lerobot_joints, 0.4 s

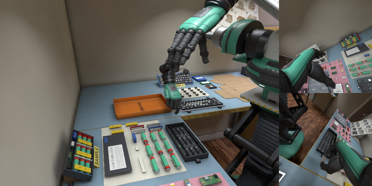R joints 35 95 -54 122 115 -46 -66, 335 -291 73, 0 -4 -100, 24 97 -4, 14, tips 15 27 124, 15 68 125, 6 43 67, -9 40 59, -21 40 54. L joints 97 13 -56 91 53 -110 60, 519 -9 409, 0 0 -100, -100 0 0, 96, tips 15 12 123, 21 -106 124, 4 -106 125, -13 -107 122, -28 -104 102. Torso joints 260. Base. Camera 833 347 531, -39 -82 -41, -90 44 -3
{"right_j1.pos": 34.6, "right_j2.pos": 95.5, "right_j3.pos": -53.9, "right_j4.pos": 122.0, "right_j5.pos": 115.2, "right_j6.pos": -45.5, "right_j7.pos": -66.4, "right_grip.pos": 14, "right_thumb_x.pos": 14.8, "right_thumb_y.pos": 26.6, "right_thumb_z.pos": 123.9, "right_index_x.pos": 15.5, "right_index_y.pos": 67.6, "right_index_z.pos": 125.1, "right_middle_x.pos": 6.0, "right_middle_y.pos": 43.3, "right_middle_z.pos": 66.7, "right_ring_x.pos": -9.5, "right_ring_y.pos": 40.0, "right_ring_z.pos": 59.2, "right_little_x.pos": -21.1, "right_little_y.pos": 40.2, "right_little_z.pos": 53.6, "left_j1.pos": 96.9, "left_j2.pos": 13.3, "left_j3.pos": -55.8, "left_j4.pos": 90.9, "left_j5.pos": 52.6, "left_j6.pos": -110.4, "left_j7.pos": 59.7, "left_grip.pos": 100, "left_thumb_x.pos": 15.0, "left_thumb_y.pos": 12.0, "left_thumb_z.pos": 123.1, "left_index_x.pos": 21.1, "left_index_y.pos": -105.7, "left_index_z.pos": 124.2, "left_middle_x.pos": 4.0, "left_middle_y.pos": -106.2, "left_middle_z.pos": 125.3, "left_ring_x.pos": -12.6, "left_ring_y.pos": -106.9, "left_ring_z.pos": 121.5, "left_little_x.pos": -28.1, "left_little_y.pos": -104.4, "left_little_z.pos": 102.2, "t1.pos": 260.3, "forward.pos": 0.0, "left.pos": 0.0, "turn_left.pos": 0.0}

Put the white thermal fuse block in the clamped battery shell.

{"right_j1.pos": 41.5, "right_j2.pos": 79.7, "right_j3.pos": -53.9, "right_j4.pos": 119.1, "right_j5.pos": 100.1, "right_j6.pos": -52.8, "right_j7.pos": -49.5, "right_grip.pos": 0, "right_thumb_x.pos": 15.5, "right_thumb_y.pos": 33.2, "right_thumb_z.pos": 122.6, "right_index_x.pos": 16.1, "right_index_y.pos": 61.7, "right_index_z.pos": 123.8, "right_middle_x.pos": 6.0, "right_middle_y.pos": 44.3, "right_middle_z.pos": 65.5, "right_ring_x.pos": -10.4, "right_ring_y.pos": 41.8, "right_ring_z.pos": 57.3, "right_little_x.pos": -21.2, "right_little_y.pos": 41.1, "right_little_z.pos": 52.2, "left_j1.pos": 96.8, "left_j2.pos": 13.4, "left_j3.pos": -55.9, "left_j4.pos": 91.0, "left_j5.pos": 52.5, "left_j6.pos": -110.3, "left_j7.pos": 59.7, "left_grip.pos": 100, "left_thumb_x.pos": 15.0, "left_thumb_y.pos": 12.0, "left_thumb_z.pos": 123.1, "left_index_x.pos": 21.1, "left_index_y.pos": -105.6, "left_index_z.pos": 124.2, "left_middle_x.pos": 4.0, "left_middle_y.pos": -106.2, "left_middle_z.pos": 125.3, "left_ring_x.pos": -12.6, "left_ring_y.pos": -106.9, "left_ring_z.pos": 121.5, "left_little_x.pos": -28.1, "left_little_y.pos": -104.4, "left_little_z.pos": 102.2, "t1.pos": 261.0, "forward.pos": 0.1, "left.pos": -0.1, "turn_left.pos": 0.0}
